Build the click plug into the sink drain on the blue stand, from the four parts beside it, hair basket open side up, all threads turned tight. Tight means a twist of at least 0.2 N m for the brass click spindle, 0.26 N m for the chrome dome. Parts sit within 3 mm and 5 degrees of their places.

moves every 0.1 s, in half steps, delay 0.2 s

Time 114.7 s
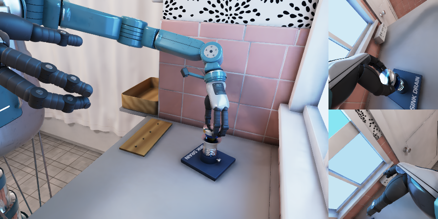C526 R474519322584533543531534411096t515488623i521606624m504606625e403563308 L542586398499600500480500598051t517487624i524421625m507421625e477524450

L503500500
Lt498491499i500503500m500503500
L504500498499498499500t500498500i500501500m500501500
L506500500500488497500t500501500i500499500m500499500
L507500501501458499500t500501500i500498500m500499500
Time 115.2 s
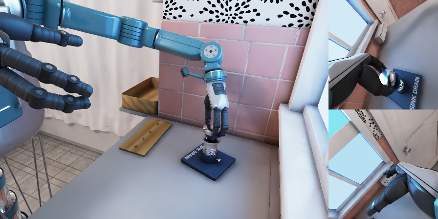C526 R474519322584533543531534411096t515488623i521606624m504606625e403563308 L542586398499600500480500598051t516487624i524421625m507421625e477524450

L504502501501432501500t499501500i500498500m500498500
L500500500500424500500t500502500i500498500m500497500
L499498499499426499500t500502500
L499498499497428500500
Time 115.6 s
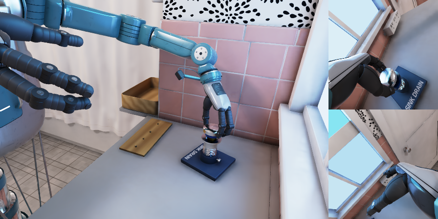C526 R474519322584533543531534411096t515488623i521606624m504606625e403563308 L543586399500600501448499586055t516489624i524419625m507419625e475523457

L499500499497426500500i500499500
L500500500500424500500t500499500
L503500500500418500500i500499500
L503500500499410499500
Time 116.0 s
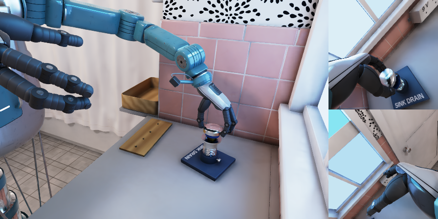C526 R474519322584533543531534411096t515488623i521606624m504606625e403563308 L542586398499600500412499548058t516491624i524418625m507417625e473520462

L503498500500402497500
L501498501501398499500
L501500501500396500500t500499500e525510417
L500502500500396500500
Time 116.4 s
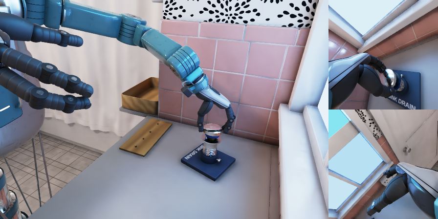C526 R474519322584533543531534411096t515488623i521606624m504606625e403563308 L542586398500600500401500484059t515491624i524417625m507417625e475523455

L500500500500398500500
L500500500501398501500t500498500
L497500500501410501500
L496500499501446501500
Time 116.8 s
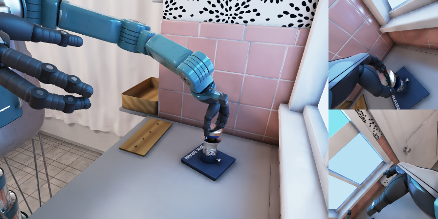C526 R474519322584533542531534411096t515488623i521606624m504606625e403563308 L543586399500600499438500421059t515491624i524417625m507417625e479526437

hold
hold
hold
Li500501500m499501500
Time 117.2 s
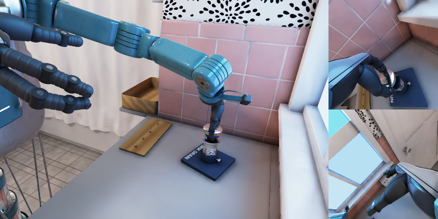C526 R474519322584533543531534411096t515488623i521606624m504606625e403563308 L542586399500600500468500405058t515490624i524417625m507417625e480526422

L501502501500502500500i500505500m499505500
L501500501500504500500
L501500501500510500500t500496500i499501500m500501500
L501500499500542500500t501491500i499501500m500501500
L501502499500580500500t501486499i499503500m500503499e498494593
